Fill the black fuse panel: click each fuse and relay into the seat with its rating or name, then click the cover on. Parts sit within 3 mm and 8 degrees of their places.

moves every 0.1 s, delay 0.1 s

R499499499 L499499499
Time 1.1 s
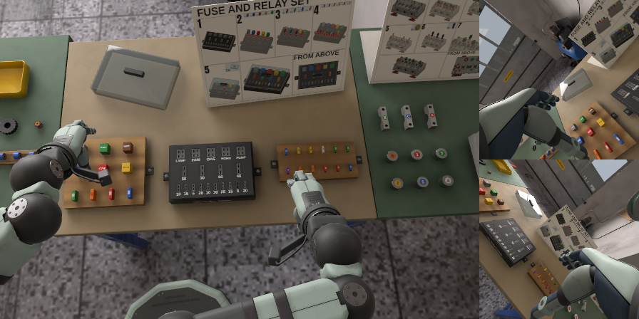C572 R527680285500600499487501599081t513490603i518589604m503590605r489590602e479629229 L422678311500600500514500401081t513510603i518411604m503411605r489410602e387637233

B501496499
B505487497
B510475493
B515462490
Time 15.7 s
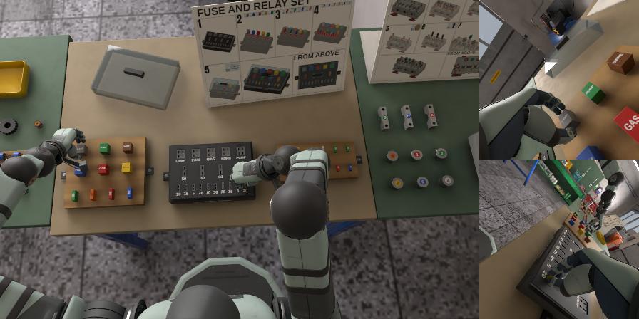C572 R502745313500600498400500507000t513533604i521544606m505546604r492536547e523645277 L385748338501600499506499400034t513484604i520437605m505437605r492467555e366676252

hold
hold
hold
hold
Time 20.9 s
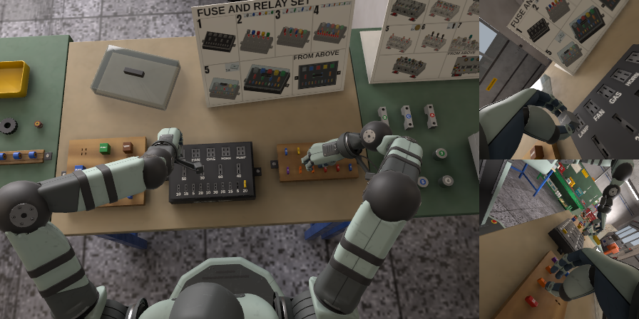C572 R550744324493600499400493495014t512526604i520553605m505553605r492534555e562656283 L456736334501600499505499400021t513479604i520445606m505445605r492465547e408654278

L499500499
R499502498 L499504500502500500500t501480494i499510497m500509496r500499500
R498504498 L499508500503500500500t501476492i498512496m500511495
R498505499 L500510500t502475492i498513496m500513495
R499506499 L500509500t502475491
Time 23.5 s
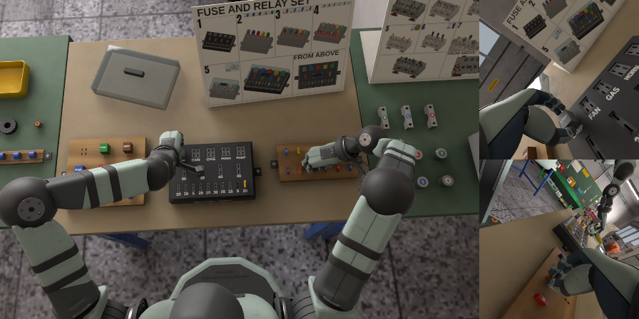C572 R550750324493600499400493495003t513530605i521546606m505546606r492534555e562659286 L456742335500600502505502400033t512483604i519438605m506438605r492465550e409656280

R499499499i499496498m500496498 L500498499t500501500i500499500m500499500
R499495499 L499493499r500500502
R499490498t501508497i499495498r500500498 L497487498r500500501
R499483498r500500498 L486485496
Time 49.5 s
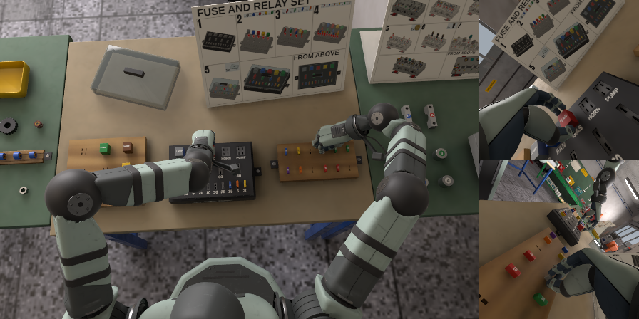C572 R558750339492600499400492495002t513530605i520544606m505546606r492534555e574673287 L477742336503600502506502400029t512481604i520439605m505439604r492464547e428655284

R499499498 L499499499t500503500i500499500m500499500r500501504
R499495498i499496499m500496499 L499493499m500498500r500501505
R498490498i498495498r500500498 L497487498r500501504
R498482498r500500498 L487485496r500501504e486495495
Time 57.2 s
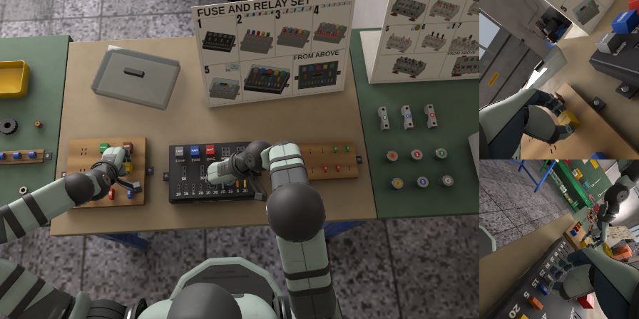C572 R487742312501600499400501494012t513527604i520552605m505552605r492534555e520644275 L419746325501600499506499400022t513478604i519444604m505444605r492466552e375666261

R524480506 L504473499
R537486511500500502500 L513467501r500500498
R547493515 L523466503500500501500
R552498517500500502500 L538475506e531479516
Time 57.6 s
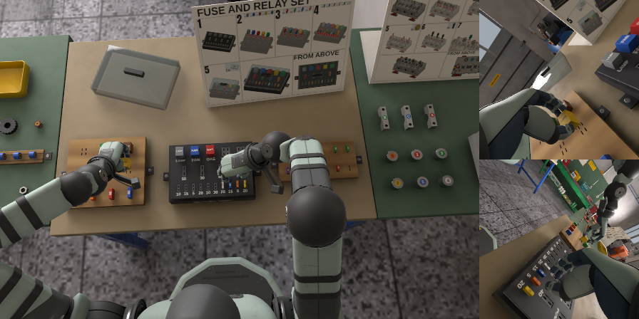C572 R498736316500600500400500494014t513526604i520553605m505553605r492534555e528641273 L422735325501600499506499400021t513478604i520444605m505444605r492466549e377660258

R551500517 L549488507r500499498
R551500516499500501500 L554496508
R550499516499500501500 L554498508
R550499516500501502500 L555499507
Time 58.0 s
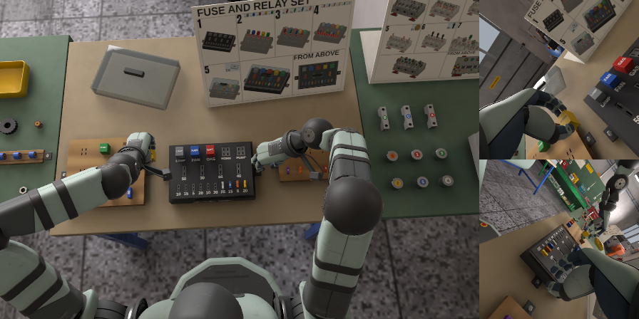C572 R519736323497600499400497494014t513526604i520553605m505553605r492534555e542644278 L442730329500600499506499400021t513478604i520444605m505444605r492465547e393652266

R550499516 L554500507501500500500
R550499516500500501500 L554500508e550501521
R549499516500500501500 L553500508
R549499517500500501500 L553501508
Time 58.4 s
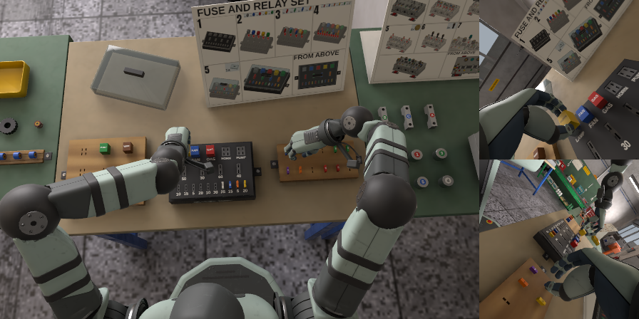C572 R541736330495600499400495495014t513526604i520553605m505553605r492534555e558651281 L465730333500600500506500400021t513478604i520444605m505444605r492465547e414649275

R549500516500500501500 L550502507
R545506514500500502500 L541508506
R539512512 L530513504
R526518509 L516516502
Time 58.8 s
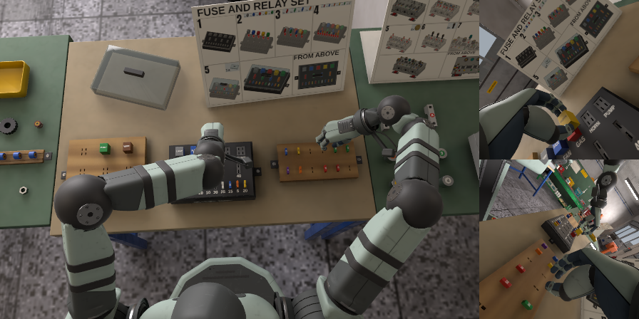C572 R561738337493600498400492495014t513526604i520553605m505553605r492534555e575665282 L485733336499600500506500400021t513478604i520444605m505444605r492465547e434651280

R513519505 L506514500
R503512501500500500500 L500508499
hold
L499500498
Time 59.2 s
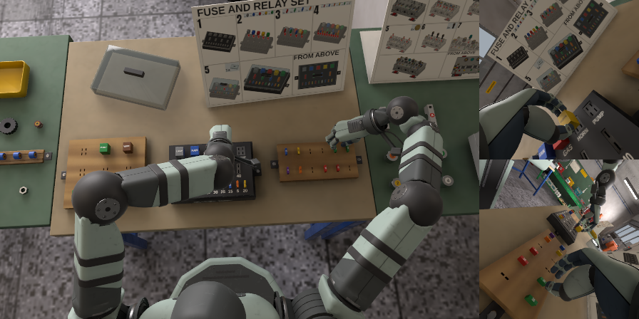C572 R567744340492600498400492495014t513526604i520553605m505553605r492534555e581675284 L488738337500600500506500400021t513478604i520444605m506444605r492465547e439655282

R499499498
R499500498
hold
L498499499
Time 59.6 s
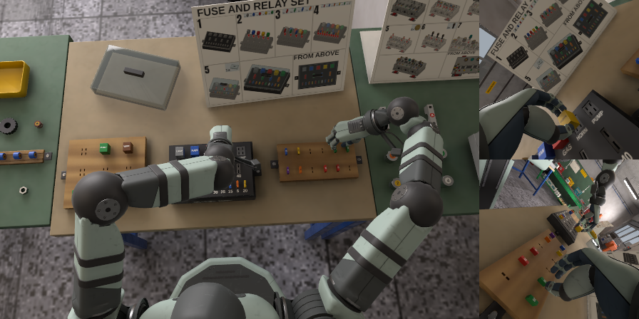C572 R567744339492600498400492495014t513526604i520553605m505553605r492534555e581676284 L488738337500600500506500400021t513478604i520444605m506444605r492465547e439655282

L497499498
L497499498
hold
hold
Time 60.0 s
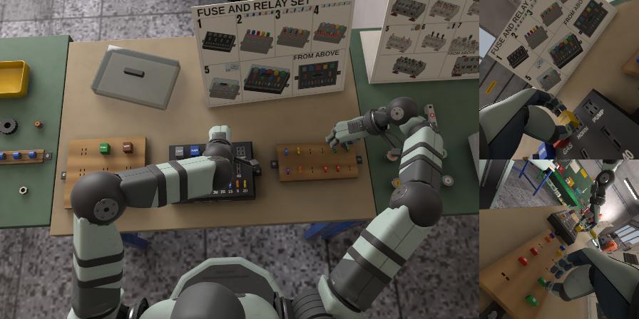C572 R567744339492600498400492495014t513526604i520553605m505553605r492534555e581676284 L487738337500600500506500400021t513478604i520444605m505444605r492465547e439655282

R498501499 L499501499501501500500
R497504498 L499503499502503500500t501482495i499508498m499509497r500499500
R497505498 L499505499t501478493i498510498m499511496
R498506498 L499506499501501500500t502477492i498511497m499512495
R498506498 L499507498i499512497
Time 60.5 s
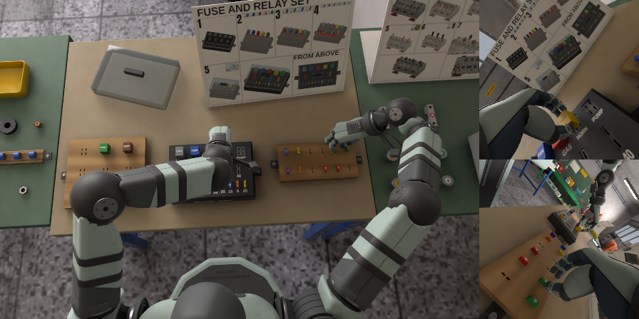C572 R567746339492600498400492495014t513526604i520553605m505553605r492534555e580676284 L487739337500600502503502400021t513477604i520444605m505444605r492464547e438655283

R499506498 L499509497m500512495
R498505499 L499510497
R498505499 L499511497
R499506499 L499512497
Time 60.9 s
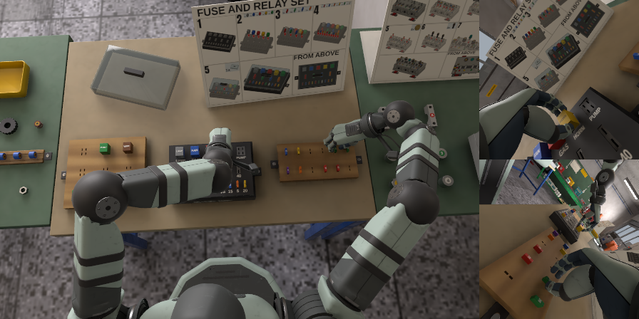C572 R566749339492600498400492495014t513526604i520553605m505553605r492534555e580677285 L487741337500600503503503400020t513477604i520444605m505444604r492464547e439656284

R499506499 L498512497
R499503500 L499510497
L499509497
hold
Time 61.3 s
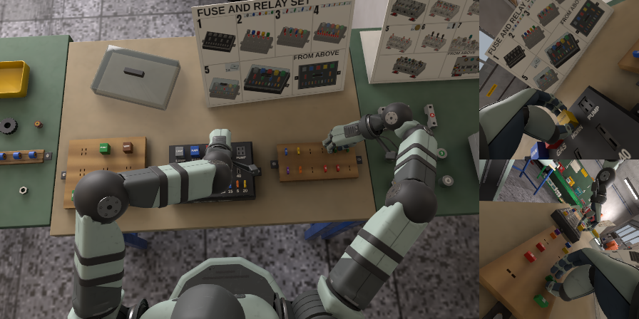C572 R566751339492600498400492495014t513526604i520553605m505553605r492534555e580678286 L487742337500600504503504400020t513477604i520444605m505445604r492464547e439657284

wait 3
R498499500
R497499500
hold
hold
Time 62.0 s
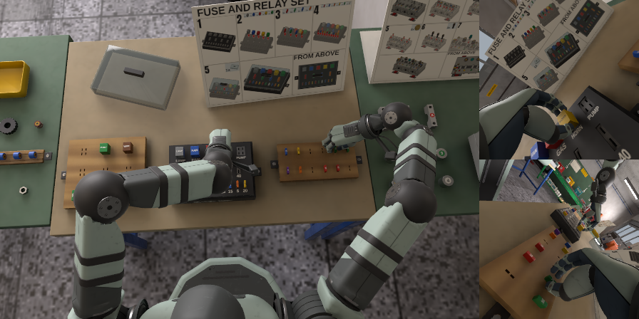C572 R566751339492600498400492495014t513526604i520553605m505553605r492534555e580678286 L487742337500600504503504400020t513477604i520444605m505445604r492464547e439657284

R499500499
L499508497t501482495i498508498m499509498
R500500499 L499503498t500494498i499503499m500503499
R501500499t500501500i500498500m500498500 L499499499t500501500i501500500m501500500
Rt500505500i500495500m500495500 L499498500i501500500m500500499
Ri500495500 Li500499500m500499500
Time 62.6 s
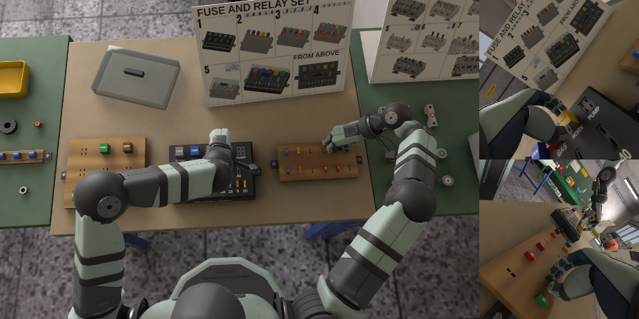C572 R566751339492600498400492495013t513526604i520552605m505552605r492534555e580678286 L487742337499600502503502400023t513479604i520443605m506444605r492464547e439657284

Ri500494500m500495500 Lt500499500i500498500
Rt500504500i500494500m500495500 L499499498t500502500i500496500m500497500
Rt500504500i500494500m500495500 Lt500503500m500497500
Rt500501500i500497500m500498500
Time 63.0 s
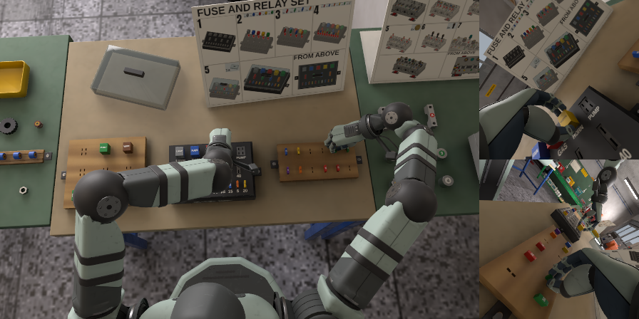C572 R566751339492600498400492495003t513530605i520546606m506546606r492534555e580678286 L487742337500600502503502400027t513481604i521441605m505442605r492464547e439656284

Rt501505498i499497498m500498498r500500499 Lr500501503
Rt501509496i498496497m499497497r500500497 Lm500499500r500502505
Rt501510496i499497498 Lr500502506
R499499499t501512497i499495498m499495499 L499498499t500502500i499498500m500497500r500501505
